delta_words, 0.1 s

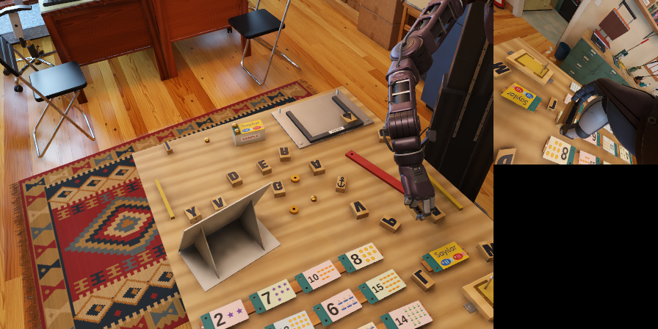R 349 801 653, 0 100 0, 27 0 -96, 45, tips 13 9 105, 20 67 106, 5 67 105, -8 37 47, -18 35 43. Base. Camera 1005, -5 70 72, 100 7 0

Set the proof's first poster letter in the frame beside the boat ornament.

R left 1 tipaway 0 close 15t500513499i499493499m500494499r500500500l500500500 B500500500
